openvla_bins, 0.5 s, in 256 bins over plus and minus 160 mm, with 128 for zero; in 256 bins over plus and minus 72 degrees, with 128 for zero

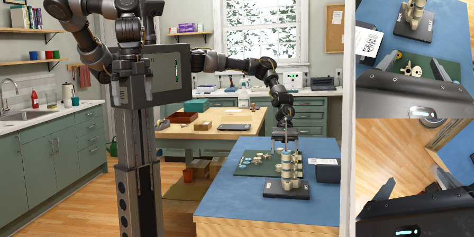R -135 -60 1187, 5 98 18, 74 -16 65, 110. L 470 152 1694, -17 82 -54, -96 0 29, 86. Base. Camera 577, -5 -98 -18

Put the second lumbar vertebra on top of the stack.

128 128 128 128 128 128 255 134 139 152 128 128 128 200 128 128 128
